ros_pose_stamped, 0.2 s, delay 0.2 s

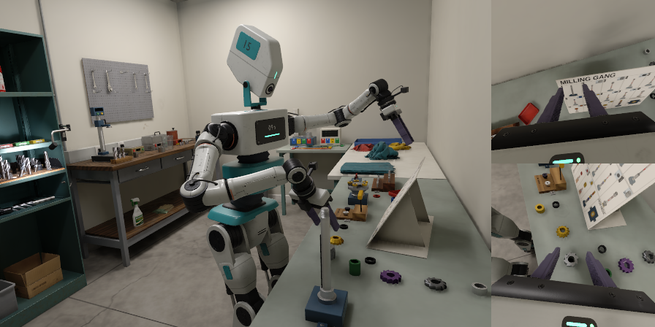R 448 -127 904, 9 57 -82, 99 -16 0, 66. L 570 381 1120, 47 7 -88, 14 -99 0, 48. Base. Camera 938 -1065 1325, -65 73 -19, 75 65 -7
right_pose: {position: {x: 0.4482, y: -0.1266, z: 0.9036}, orientation: {x: -0.726, y: -0.618, z: -0.228, w: 0.195}}
right_gripper: {position: 0.0658}
left_pose: {position: {x: 0.5700, y: 0.3813, z: 1.1205}, orientation: {x: -0.967, y: -0.069, z: -0.244, w: 0.018}}
left_gripper: {position: 0.0479}
base: {forward: 0.0000, left: 0.0000, turn_left: 0.000}

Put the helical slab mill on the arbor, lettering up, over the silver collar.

right_pose: {position: {x: 0.4483, y: -0.1252, z: 0.8622}, orientation: {x: -0.723, y: -0.622, z: -0.228, w: 0.195}}
left_pose: {position: {x: 0.5699, y: 0.3816, z: 1.1204}, orientation: {x: -0.967, y: -0.069, z: -0.244, w: 0.018}}
